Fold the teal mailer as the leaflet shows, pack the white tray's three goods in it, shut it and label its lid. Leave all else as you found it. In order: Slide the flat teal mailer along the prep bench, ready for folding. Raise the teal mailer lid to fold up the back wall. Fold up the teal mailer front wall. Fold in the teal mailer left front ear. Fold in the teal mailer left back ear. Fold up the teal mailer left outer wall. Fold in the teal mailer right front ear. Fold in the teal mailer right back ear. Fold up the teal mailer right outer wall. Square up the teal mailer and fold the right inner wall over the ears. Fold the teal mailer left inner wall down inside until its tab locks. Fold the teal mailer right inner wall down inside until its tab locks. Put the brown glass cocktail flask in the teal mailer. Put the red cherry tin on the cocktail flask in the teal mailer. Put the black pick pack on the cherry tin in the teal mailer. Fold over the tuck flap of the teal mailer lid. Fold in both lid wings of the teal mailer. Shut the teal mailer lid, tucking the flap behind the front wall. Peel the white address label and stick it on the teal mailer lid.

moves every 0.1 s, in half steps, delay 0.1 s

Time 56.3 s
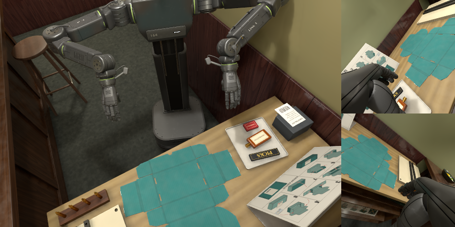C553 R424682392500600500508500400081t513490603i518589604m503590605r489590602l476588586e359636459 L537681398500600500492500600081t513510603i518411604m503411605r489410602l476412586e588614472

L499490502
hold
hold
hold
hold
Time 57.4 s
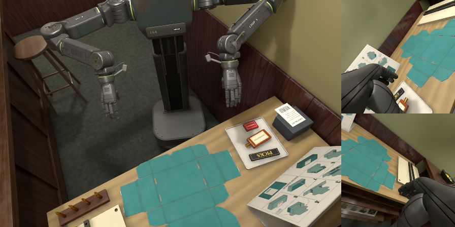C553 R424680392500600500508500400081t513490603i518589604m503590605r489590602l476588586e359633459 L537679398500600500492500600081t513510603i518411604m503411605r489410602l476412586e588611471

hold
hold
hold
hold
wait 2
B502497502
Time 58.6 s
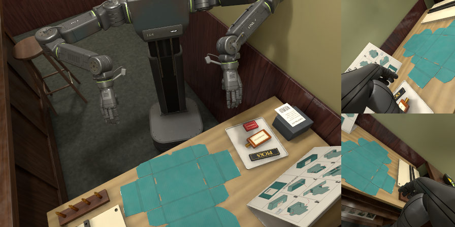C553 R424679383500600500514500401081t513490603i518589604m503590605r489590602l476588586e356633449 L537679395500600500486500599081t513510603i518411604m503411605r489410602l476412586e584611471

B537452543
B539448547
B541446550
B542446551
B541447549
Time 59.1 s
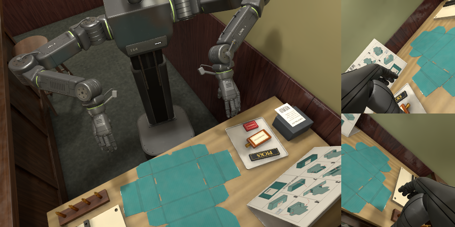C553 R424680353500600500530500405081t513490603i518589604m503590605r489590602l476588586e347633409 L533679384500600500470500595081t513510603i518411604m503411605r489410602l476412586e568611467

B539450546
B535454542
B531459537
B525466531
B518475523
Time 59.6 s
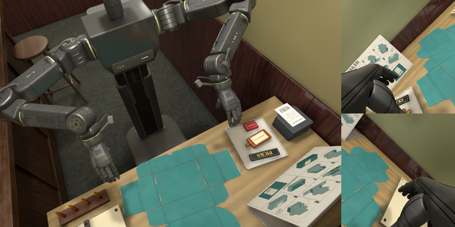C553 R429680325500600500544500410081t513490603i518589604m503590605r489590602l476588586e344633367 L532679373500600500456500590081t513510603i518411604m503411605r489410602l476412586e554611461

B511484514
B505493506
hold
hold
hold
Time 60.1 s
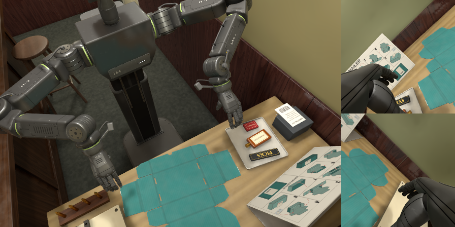C553 R431679320500600500548500412081t513490603i518589604m503590605r489590602l476588586e345633355 L532679371500600500452500588081t513510603i518411604m503411605r489410602l476412586e550611459

hold
hold
hold
hold
hold
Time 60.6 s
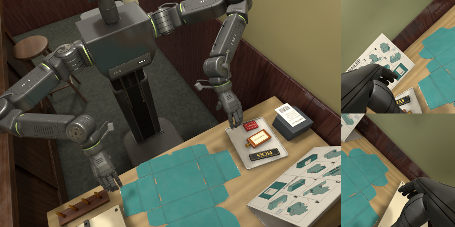C553 R431680319500600500548500412081t513490603i518589604m503590605r489590602l476588586e345633355 L532679371500600500452500588081t513510603i518411604m503411605r489410602l476412586e550611459

hold
L497502501500502500500
L491510495500506500500e501510489
L481522490502514501500e506528485
L469536486501524503500e509546480
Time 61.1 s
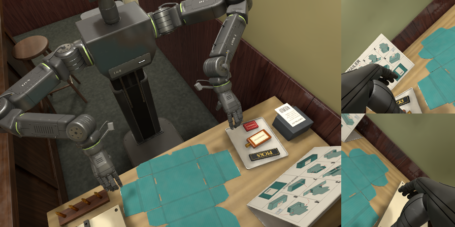C553 R431680320500600500548500412081t513490603i518589604m503590605r489590602l476588586e345633355 L532679371500600500454500589081t513510603i518411604m503411605r489410602l476412586e550612459

L460550481503532504500e512564477
L454564480500538504500e512582474
L451574481499542506500e511598479
Re501500498 L450582482496544507500e509610487
Re503498499 L455588487494544506500e505620496
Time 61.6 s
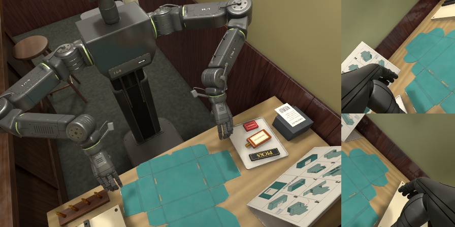C553 R431680320500600500548500412081t513490603i518589604m503590605r489590602l476588586e345633355 L524691367498600502475497597081t513510603i518411604m503410605r489410602l476412586e552624454

L464592492491542504500e500626504
L473594499489538503500e495628518
L485594508488532501500e489624528
L495594518489526499500e485616537
L506588523490520497500e482602542
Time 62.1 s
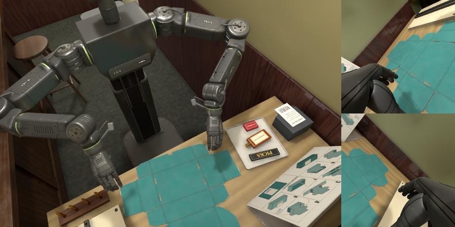C553 R431680320500600500548500412081t513490603i518589604m503590605r489590602l476588586e345633355 L518708365495600498502502600081t513510603i518411604m503410605r489410602l476412586e552647456

L513582527491516495500e481588544
L516572529494512494500e482572542
L516560529495510493500e484558539
L514544524e487540529
L509528516e490526519
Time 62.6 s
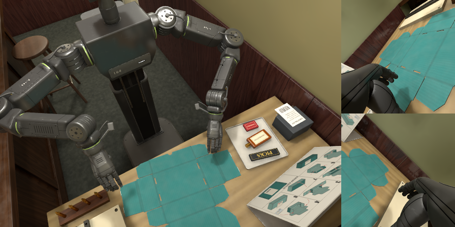C553 R431680320500600500548500412081t513490603i518589604m503590605r489590602l476588586e345633355 L520723370498600494512506599081t513510603i518411604m503410605r489410602l476412586e549664464

hold
hold
hold
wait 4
L498496504
hold
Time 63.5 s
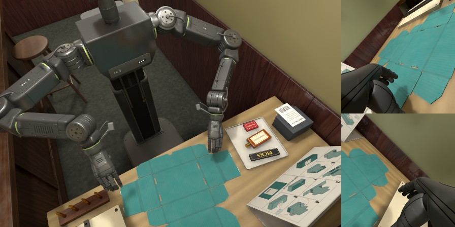C553 R431680320500600500548500412081t513490603i518589604m503590605r489590602l476588586e345633355 L521726371499600493513507599081t513510603i518411604m503410605r489410602l476412586e547667467

hold
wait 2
R502502505503500499500
R508510515510504494500
R519524536526510485500
R534540564547520476500
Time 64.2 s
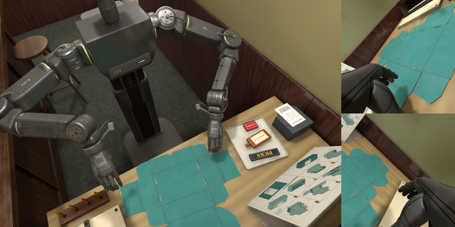C553 R432680320501600502547501412081t513490603i518589604m503590605r489590602l476588586e345633355 L521725371499600493513507599081t513510603i518411604m503410605r489410602l476412586e548667467

R550554593571532466500
R562560620594546460500
R574558645618562459500
R583542661640576460500
R597514661660590461500
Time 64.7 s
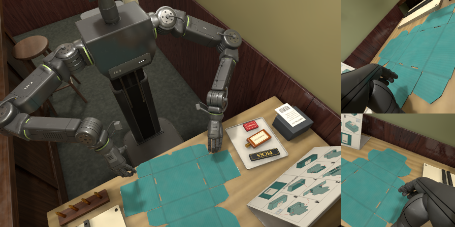C553 R442690339526586543531535412081t513490603i518589604m503590605r489590602l476588586e348638354 L521725371499600493513507599081t513510603i518411604m503410605r489410602l476412586e548667467

R611476640677602464500
R623436596688612463500
R629408535699620464500e530564498
R622400473708628469500e531562501
R603418415717632476500e530560503
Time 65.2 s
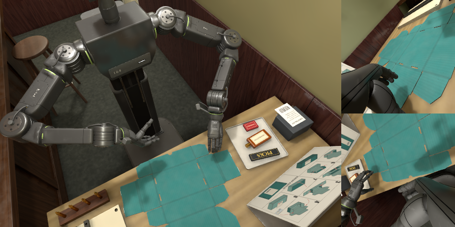C553 R466683364581500559511598485081t513490603i518589604m503590605r489590602l476588586e353650353 L521725371499600493513507599081t513510603i518411604m503410605r489410602l476412586e548667467

R575458374726632486500e530564507
R545514354729630492500
R516570356728626498500
R489620381723620504500e524566518
R468656417714614509500e523564521
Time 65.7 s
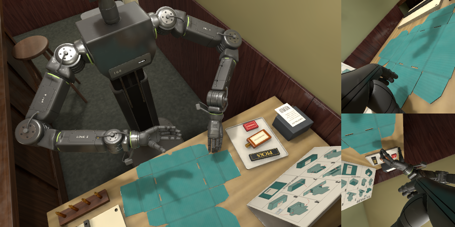C553 R481675339583485447555533577081t513490603i518589604m503590605r489590602l476588586e359661353 L521725371499600493513507599081t513510603i518411604m503410605r489410602l476412586e548667467

R454674459699608514500
R447674501681598518500
R445660534659588522500
R447638556637576524500
R452610563612562524500
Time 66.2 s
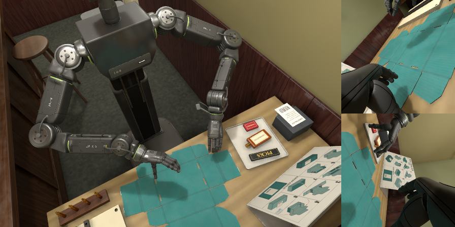C553 R473709330533578447594469512081t513490603i518589604m503590605r489590602l476588586e363672357 L521725371499600493513507599081t513510603i518411604m503410605r489410602l476412586e548667467

R463580560587548520500
R472552548562534515500
R483530532537520511500
R490514518519510506500
hold
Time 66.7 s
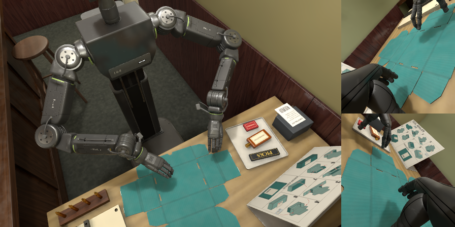C553 R465726341511599493594487467081t513490603i518589604m503590605r489590602l476588586e364677360 L521725371499600493513507599081t513510603i518411604m503410605r489410602l476412586e548667467

R498500504
hold
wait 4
R496496503
hold
hold
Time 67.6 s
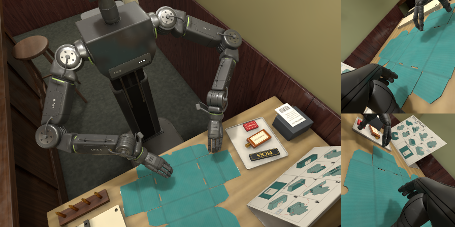C553 R464726342510599497593490465081t513490603i518589604m503590605r489590602l476588586e364677360 L521725371499600493513507599081t513510603i518411604m503410605r489410602l476412586e548667467

hold
R499500502
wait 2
Lt512493502i500495498m500498500
Lt538470498i502485492m500488498r499495498l499499499
Lt550444484i503478487m500474491r498486494l497497498
Lt537426467i504475481m500468484r497474485l494491493
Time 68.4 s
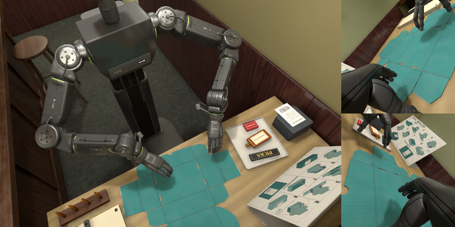C553 R464726342510599497593490465081t513490603i518589604m503590605r489590602l476588586e364677360 L521725371499600493513507599080t536496605i519403601m503404605r489408601l476412586e548667467

Lt504428460i503482485m500474484r497479487l491484486
Lt485450470i502490490r498483486l493488489
Lm500493494
Lt489492497i501496496r499494495
Lt494498500l499498497
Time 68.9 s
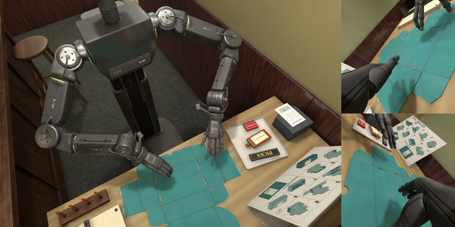C553 R464726342510599497593490465081t513490603i518589604m503590605r489590602l476588586e364677360 L521725371499600493513507599024t551414562i522384587m503372587r486380583l468399574e548667467

Rt512507502i500505498m500502500 Ll499498497
Rt538530498i502515492m500512498r499505498l499501499 Li500499499
Rt550556485i503522487m500523493r498514494l497505496 Li500499499r500499499
Rt537574467i504525481m500532485r497526485l493511492
Rt504572460i503518485m500523487r497521487l492513489
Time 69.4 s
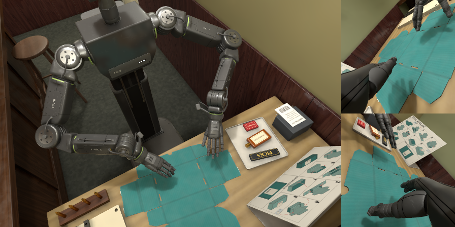C553 R464726342510599497593490465068t557525598i520605596m503606602r488599599l475589585e364677360 L521725371499600493513507599025t546413562i522381583m503371586r485378582l467397571e548667467

Rt485549471i502510490m500513490r498517486l493512488 Lt500499500i500499499r500499499
Rt482525485m500508492r498509492
Ri501504496
R500502500t494503499r500502498 L499504502i500500499
R516534495r500500499 L503536490
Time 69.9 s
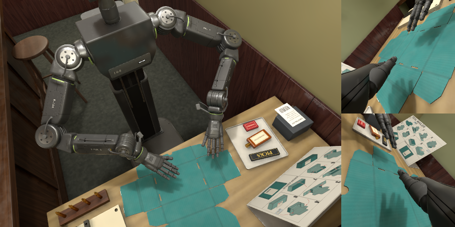C553 R464726342510599497593490465024t549586563i522617585m503628586r485622582l468601575e364677360 L521725371499600493513507599025t547412562i523380582m503371586r485377580l466397571e548667467

R537570490i500501499l499502497 L507574479500502500500
R548598487i500501499 L508600473i500501500
R546604486 L508606473498502499500
R533592490498502499500 L505592482i500497497
R516574500i500501499 L501572494
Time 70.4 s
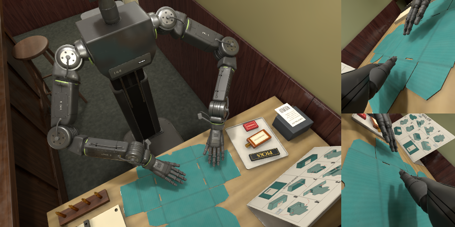C553 R471741340509600497593490465025t546587563i523620583m503629586r485622581l467601575e372682361 L523740367498600493514507599023t546412562i522383586m503371586r485377580l466397571e544672462

R498548521498498499500 L494546524499504497500
R483526543498496499500 L488524552499510497500i500500499
R476512562499492502500i500498502m501498503r500499501 L481512576501514498500i500500499m501502502
R471508571501492503500m502497504r501499501 L480508587503516499500i501502502m502504504r500501501
R468506576501490503500i501497502m503496505 L479506593504516500500i501501500m502504505
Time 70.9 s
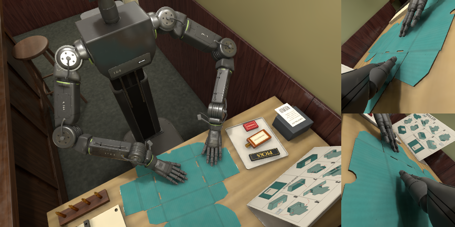C553 R471748345511599496593488467028t546587563i522622580m502633581r484623580l467601574e373687365 L521747373499600491518509598027t546412562i522378580m502368581r485376580l466397571e543676464

R467506578501490503500i501498501r501498503 L479506593504516500500i501503503m502504505
R467506578501490503500i502498502m503495506 L478506595504516500500i501501500m502505506
R469506579503490504500i502499501m503494507 L476506594504516500500i501503503r500502502
R467506578502490505500i501498503 L475506596505516498500i501501500m502506506
R468506576502490505500i501498502m502493508r501497504 L475506596507518499500i501504503r500502502
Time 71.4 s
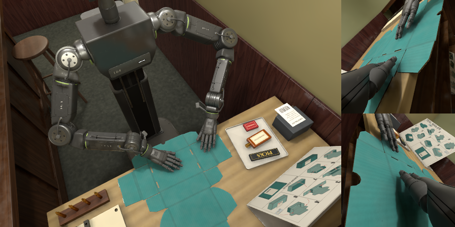C553 R465748359512599496595487472027t547587563i523622579m503632581r485623580l467601574e366690370 L517747390498600490528510595026t546412562i522379581m503368582r485377581l466397571e545671477

R468506576502490505500 L475506596507518499500i501502500m502505506r500502502
R469508574501490503500i501498503m502492509 L477506592507518499500i501504502m502505507r501502502
R478516554494490494500r501497504l500502498 L483506570i501503500m502506507r501503503
R487526529483488484500i500498503m502492509 L487502545i501501499
R494536506475488475500i500497503m502491510r501496504 L492482523i500501500m503508509
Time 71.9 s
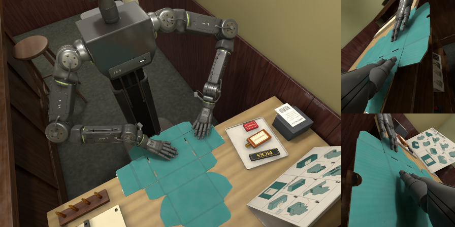C553 R461748372515599494596484478027t547587563i523622580m504631582r485623581l467602573e359692376 L514747406497600491538509592026t546412562i523380579m503368582r485378581l466397571e547665487

R498540495471488470500m502491510r501495506l499501498 L496462512m503509511r501502503
R497536496476490478500i500496504m502490510r501495505l499501498 L497458505i499500502m503509510
R496526500m502490510r501497503 Lr500499500
R495518502494496499500i501496504m502490510r501498502l500501499 Li499500502m499498498r500499499
Ri502496505r502499500l500502498 Li500501502m498494494
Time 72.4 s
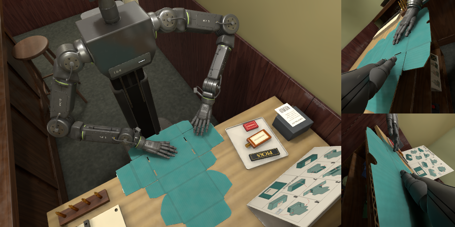C553 R462752371533592481592464488025t545588561i521622579m503629585r484620584l466602573e355696385 L513742408498600493539507592021t546412562i523380581m506378592r486379583l466397571e548661490

Rm503491509 Li500500501m498494494r499498498
Rt501498503i502495506m503491510r502500499 Lr499498497
Rr503500499l500501499
Ri502494507r503500499 Lr500499498
Rm504490509r503500498 L498498499
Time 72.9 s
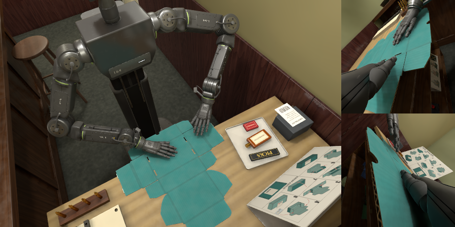C553 R462752371534592481592463488025t545588561i522622580m503629585r485620584l466605570e355696386 L513742408498600494539507592024t546412562i523380582m504371586r485380584l466397571e548660490

Rt501498504m504489510r502500498
Rr502500497
Ri503494507m504491509r501501496 Lr500498497
Rt502497504r501501495
Ri503494506r499501498
Rr499500501
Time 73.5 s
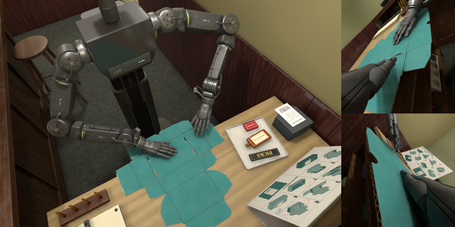C553 R462752371534592481592463488024t545589561i522622580m503629585r487621581l466605570e355696386 L513742408498600494539507592024t546412562i523380582m504371586r485381585l466397571e548660489

Ri503494506r498500502
Rt503496504i503493507r499499502 L510500485500504500500
Rr499499502 L536500454497508501500e513490455
Rr500500501 L564498423496512503500e518486428
Rt503496505i503492508 L585496401495516502500e516492415
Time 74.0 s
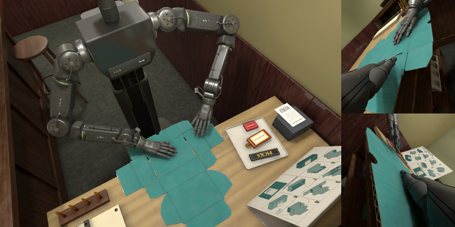C553 R462752371534592481592463487025t545588562i522621580m504629586r485621582l466605570e355696386 L515742406497600494540507591024t546412562i523380582m504371586r485381585l466397571e548660487

Rt502497505r500501499 L593494391495516502500
L595492388495518502500
Rt503496505i502492508m503491508 L592490388495518502500
Rt503496504 L592490388494518503500
R493518501493498505500 L589492389494518503500
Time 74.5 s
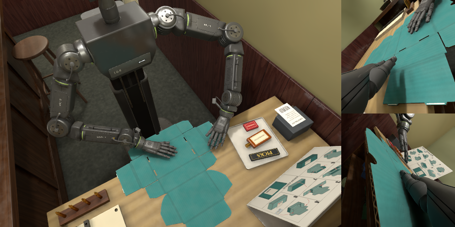C553 R462752371535592481592463487024t546588562i523621581m504628586r485622582l466605570e355696386 L532742386495600492550509586024t546412562i523380582m504371586r485381585l466397571e550662471

R496520498482498499500t504496504 L588496391494518503500
R498520495472500494500t503496505m503491508 L571508402494516503500
R499522493464500492500 L540530422491516504500
R500522491460500490500t504495505m502493507 L512540445491512504500
R499522488458500489500 L497536471
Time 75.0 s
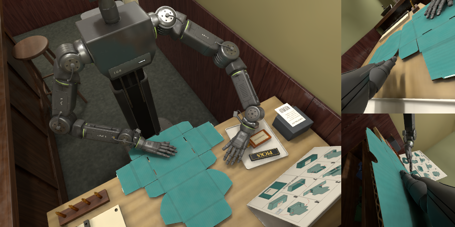C553 R463752369540587472590456492023t546588562i523620582m504627587r485622581l466605570e354700393 L548742365491599489560515579024t546412562i523380582m504371586r485381585l466397571e541672448

R499522488464502492500t505494505 L482522479497506501500
R498520492474502497500t505495504m502494506 L458508468500508500500
Rt504495504 L433502452501510498500e478500461
Rt507495504m502494506 L415500438501512498500e469498452
Rt508494504 L409498433501514498500e464498444
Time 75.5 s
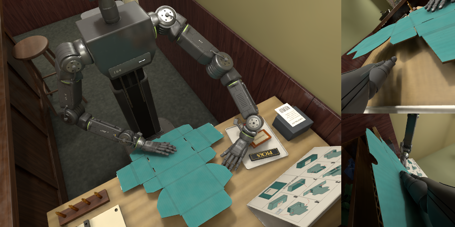C553 R463753368548576456585447501024t545587562i522620582m504627587r485622581l466605570e357706408 L544746358488598486564518575024t546412562i523380582m504371586r485381585l466397571e534675437

Rt508494504i502493507m502494506 L407496432500514500500e454498439
R494514499501500512500t505495504m502494506 L411492441504512505500e454496439
R494512503511500517500 L427480458513504514500
R493512505524500522500m502495506 L442470478523496521500
R489512508531500526500 L450464491530492528500
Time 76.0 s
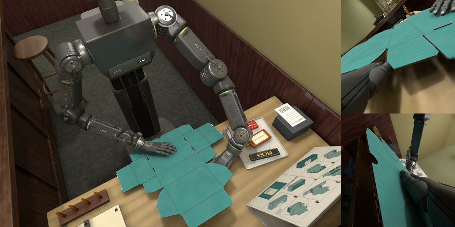C553 R463753368547577457585448500025t545587562i522621581m504628586r485622581l466605570e356705407 L527745346486598490569517570024t546412562i523380582m504371586r485381585l466397571e526674426

R488512509535500528500t504496503m502494507 L454460498534490530500
R490512510537500529500t503497503m502494506 L456462501535490532500
R491512509533500527500t501499502i502491509m502493508 L459462509536494531500
R492514507523500524500t497503499i502491510m502492509 L458464523539500528500
Rt498504497m502491511r500495506l500499501 L458468541540508524500
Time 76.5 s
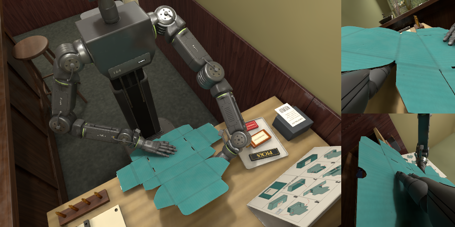C553 R462752370539589475590458491033t550582567i523622579m504633581r485625577l466605570e354699390 L517738346466594509562515577024t546412562i523380582m504371586r485381585l466397571e522671420

Rt497504496i501490511m502489512r500494508 L456472560540516519500t501501500
Rr500493509 L455480578535520512500t502501500
Ri501489511m502487514r500492510 L450486593525520504500e573500576
Rt499501499i501489511m502487513r500494508l500498502e513492475 L447494603510518499500t502501500e584498598
Rm502487513r500493508 L444502604494516494500t505502500
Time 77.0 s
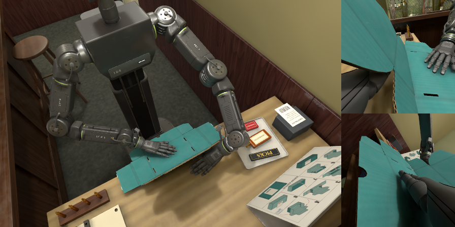C553 R461752371537591480591461490028t547587563i523622579m504632581r485625578l466604570e354697387 L508733358458584534567504574023t543412562i523380582m504371586r485381585l466397571e527671424

Rm501487513 L444508599482514495500
Ri500489511m501487512r500495505 L445512589476512494500
Rm501488512r500496505 L455510571477510497500t507502501
Rm501488511r500497503 L469506545483508498500t506502501
Rt501498502 L494500506496504500500t502501500i501501501
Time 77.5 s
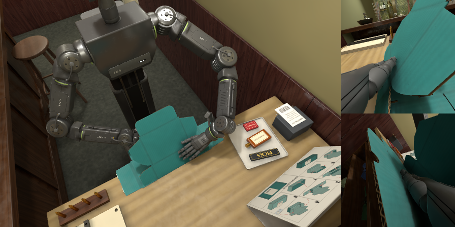C553 R461752371536591481592462489024t546589561i522621580m504628586r485620584l467603572e354696385 L498735375464588531573506568025t547413562i521379580m504371586r485381585l466397571e540671444

Ri501489510m502488511 L524492460508498502500i502502502
Rt501498503i501489510 L548488424514494503500t499500500i503502502
Rt500498503i501489510r501499501 L565484401514490503500t498499500i502502503
Rt501498503r501499500 L575488395505486498500t499500500i500501501e446486398
Ri501489510r501500499 L583494402493482496500i499500500e446486414
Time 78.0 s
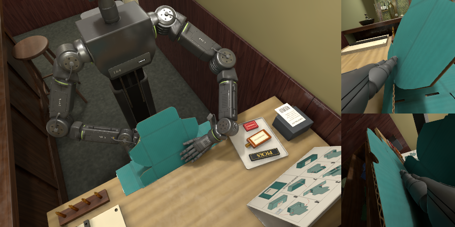C553 R462752371536591481592462489023t546588562i522620581m504627587r485619586l467603572e354696385 L503733369462587532572506569025t548413562i523379581m504371586r485381585l466397571e537671438

Rm501490510r501500499 L593500432481478490500t499500501e477488458
Rr501500498 L603502485473474483500t498499501e529492531
Rr501500498 L610504537470474479500i500501500e566492597
Rr500501497 L613504573469474477500t499500500e582490635
Rt501498503m501490509r500502496 L612504592469474477500t501500500i500497497e575488647
